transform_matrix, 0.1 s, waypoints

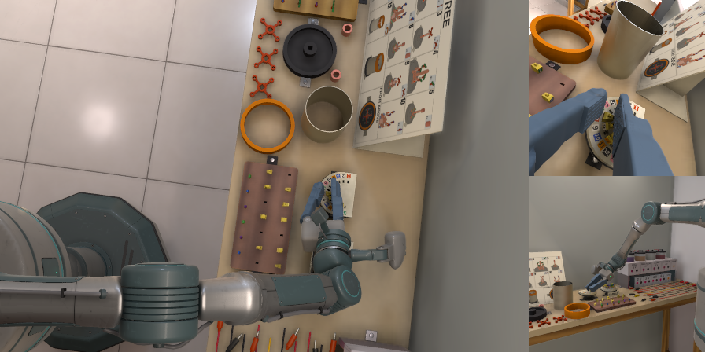R 696 291 70, -4 82 -57, 97 17 17, 15. Base. Camera 559 135 1301, 0 13 -99, 99 13 1
matrix: -0.234 0.971 -0.042 0.696 0.546 0.167 0.821 0.291 0.804 0.169 -0.570 0.070; gripper: 0.015
base: 0.000 0.000 0.000

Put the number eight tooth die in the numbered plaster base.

matrix: -0.235 0.971 -0.040 0.696 0.546 0.166 0.821 0.291 0.804 0.171 -0.569 0.080
base: 0.000 -0.001 0.000
